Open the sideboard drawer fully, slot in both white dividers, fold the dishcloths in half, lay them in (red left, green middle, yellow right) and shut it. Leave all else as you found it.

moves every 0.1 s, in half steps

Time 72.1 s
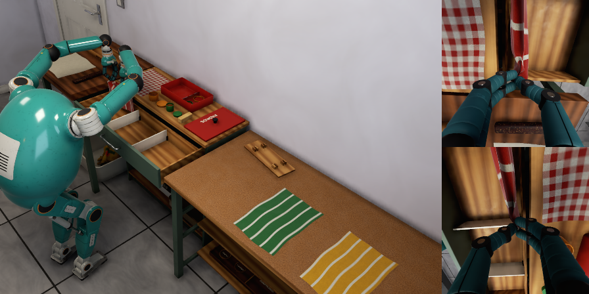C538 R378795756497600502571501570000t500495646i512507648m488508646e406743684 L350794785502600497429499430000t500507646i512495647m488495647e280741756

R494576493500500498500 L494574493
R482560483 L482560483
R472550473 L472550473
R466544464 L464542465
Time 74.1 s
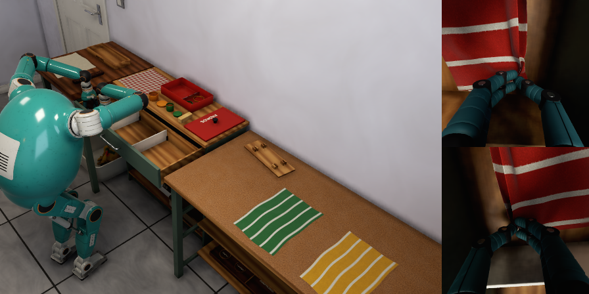C538 R350835728498600502571500570000t500495646i512507648m488508646e411765681 L321834757503600497429500430000t500506646i512495647m488495646e248755755

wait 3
Ri500488494m500492496 Lt500487494m500509496
Rt500503497i500497497m500500498 Lt500497496i500502497m500500498
Rt500483500i500515499m500516500 Lt500516500i500483500m500483500
Rt500472500i500526499m500525500 Lt500526500i500476500m500477500
Rt500471501i500526500m500528501 Lt500530501i500474500m500474501
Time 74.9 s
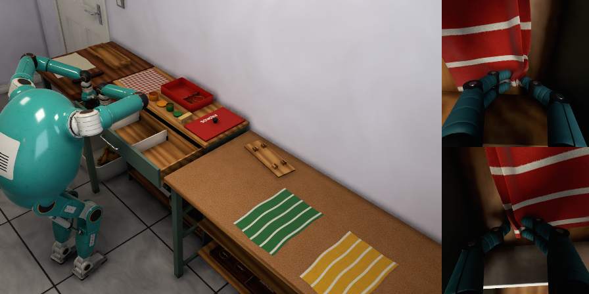C538 R350835728498600502571500570029t500477646i512523647m488524646e411765681 L321834757503600497429500430027t500523646i512480647m488479646e248755755

Rt500480500i500518500m500517501 Lt500519500i500480500m500481500
R500500500m500508500 Lt500512499m500489500
Rm500502500 Lt500509499
Lt500508499
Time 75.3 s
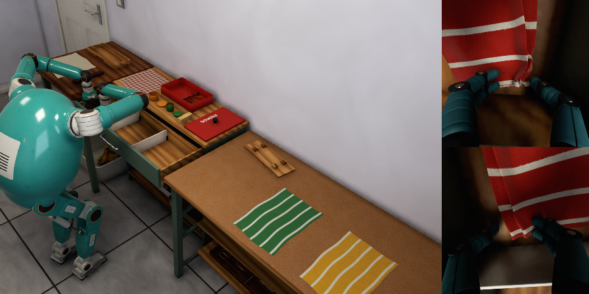C538 R350836728497600502571500570055t500463646i512535647m488535647e411765681 L322835757503600497429500430051t500533645i512465647m488465647e249755755

Lt500509500
hold
R500490498 L492488493t500509500
R498476498 L492476493
R498456500 L492456493t500508499
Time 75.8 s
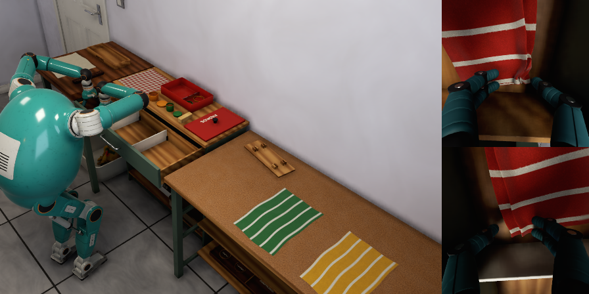C538 R350832728497600502571500570055t500463646i512535647m488535647e411764681 L322831758503600497429500430054t500536646i512465647m488465647e248754755

R498438500 L492438493
R502418502 L497416495e487458495
R503404504 L498402498e491450494
R505396505 L505394505t500499500
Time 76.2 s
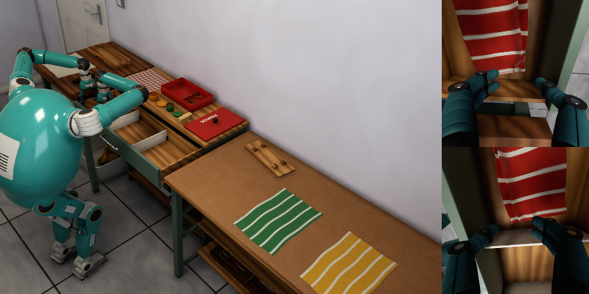C538 R351814729498600503571500570055t500463646i512535647m488535647e412755681 L322813757503600498429500430061t500543645i512465647m488465647e247746754

R508394509 L508396509t500495500
R514400507500498500500 L514400507500498500500t500494500
R522408506500496500500e506446491 L521408504500496500500
R547434502500492500500 L540436494500492500500
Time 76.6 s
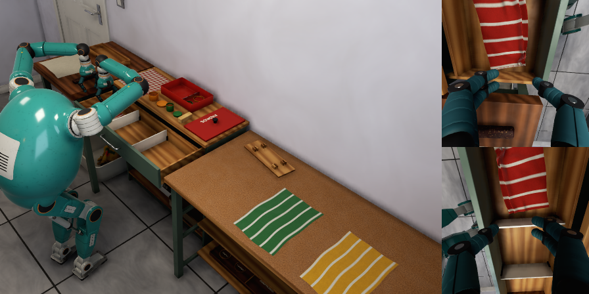C538 R355794730498600503570500572055t500463646i512535647m488535647e413743680 L326793758503600498430501428055t500537645i512465647m488465647e249739753

R576462501500488500500 L560462485498486500500
R596484498498484502500 L578482480498482500500e574490511
R605492496498480500500 L585492476500482500500
R609496496500480500500 L586498474500480498500
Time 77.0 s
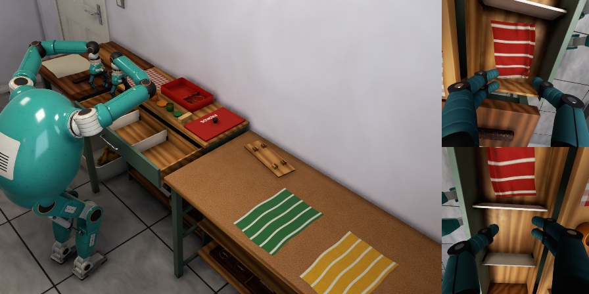C538 R376790730497600502560500580055t500463646i512535647m488535647e423742671 L342789754503600497440500420055t500537645i512465647m488465647e264737755

R607496496500480500500 L585498476500480498500
R607496496500480500500 L585498476500480498500
R607496496500480500500e533496461 L586498474500480500500
R607496496500480500500 L586496474500480500500
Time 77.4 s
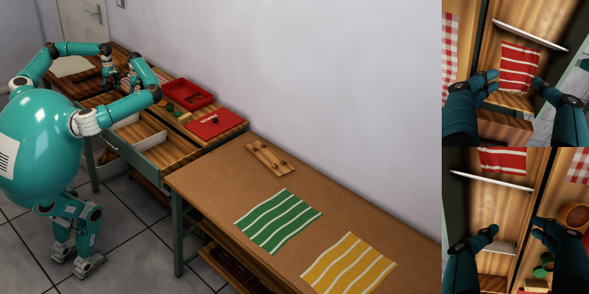C538 R399789729496600502547500588055t500463646i512535647m488535647e432743661 L361789748503600498453500412055t500537645i512465647m488465647e282737755

R607496496500480500500 L585496476500480498500
R607496496500480498500 L585498476500480498500e579492477
R607496496500480498500 L585498476502480498500
R607496496500480500500 L585496474502480498500
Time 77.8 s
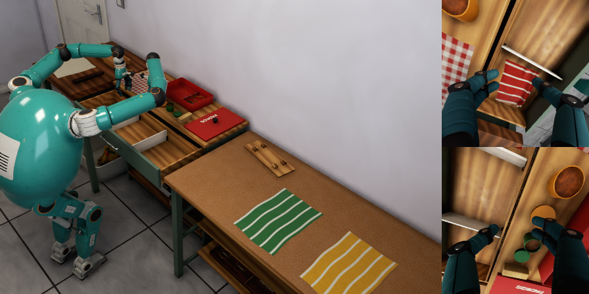C538 R422788729495600501534500594055t500463646i512535647m488535647e436743655 L379788743504600498467500406055t500537645i512465647m488465647e300736749

R607494496500478500500 L585496474500480498500
R605496496500478500500e501494496 L585498476500480500500
R600496498500480500500e496492501 L579498477500482500500
R577496498502486500500e495492507 L561498481502486498500
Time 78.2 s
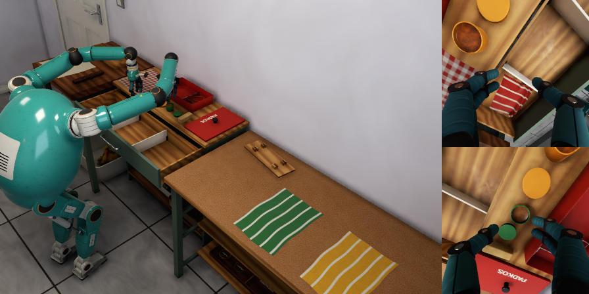C538 R444788728494600501520500598055t500463646i512535647m488535647e437742654 L397788738504600499480499402055t500537645i512465647m488465647e318736739

R551498498500490498500 L540500488502490498500
R525496501 L522496496
L506502499
hold
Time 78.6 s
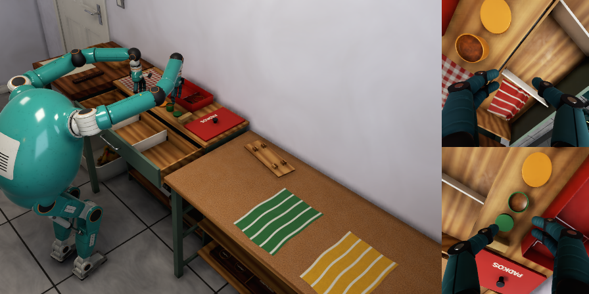C538 R449787728495600500517500599055t500463646i512535647m488535647e436742656 L400787737505600499483500401055t500537645i512465647m488465647e323736735

hold
hold
B500498498
B499494496
B498489493
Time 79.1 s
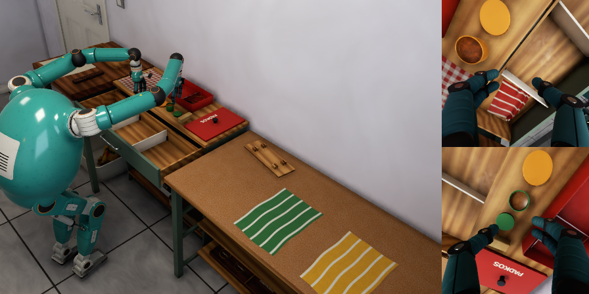C538 R450787727495600500517500598055t500463646i512535647m488535647e437742654 L402787736506600499483500402055t500537645i512465647m488465647e324736734

B497485490
B496482487
B495478485
B495475483
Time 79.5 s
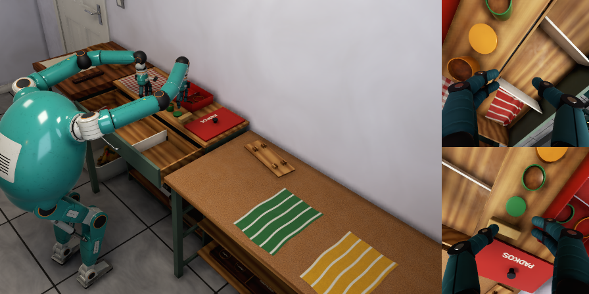C538 R459787716495600501521500598055t500463646i512535647m488535647e443742644 L411787727506600499479500402055t500537645i512465647m488465647e333736728

B495472481
B494469479
B493467477
B492465475
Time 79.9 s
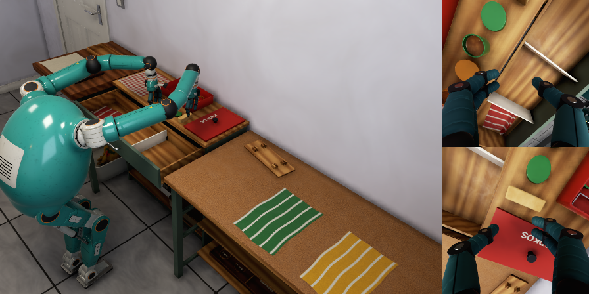C538 R474787697495600501527500596055t500463646i512535647m488535647e454742626 L427787710505600499473500404055t500537645i512465647m488465647e349736717

B492463474
B492462474
B492461473
B492462473
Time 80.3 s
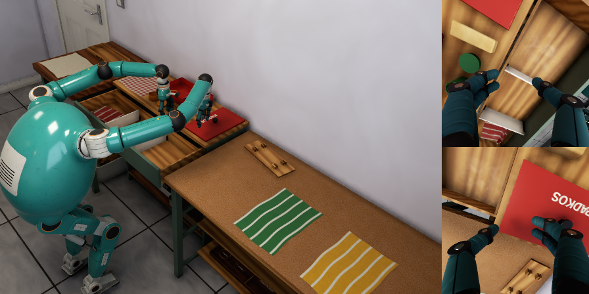C538 R491787672495600501534500594055t500463646i512535647m488535647e465742602 L445787689505600499465500406055t500537645i512465647m488465647e368736701

B492462474
B492463475
B492464475
B493466476
